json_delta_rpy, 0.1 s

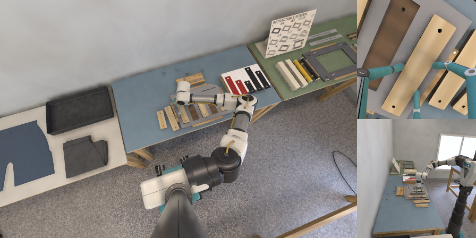R 513 -194 27, 0 5 -100, -2 100 5, 69, tips 0 -36 200, 37 22 199, -37 22 200. Base. Camera 30 -26 1137, 34 -11 -93, -30 -95 0

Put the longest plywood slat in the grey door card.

{"arm": {"position": {"x": 0.6, "y": 0.0, "z": -0.2}, "rotation": {"roll": -1.1, "pitch": -0.1, "yaw": 0.0}, "grip": 0.31}}
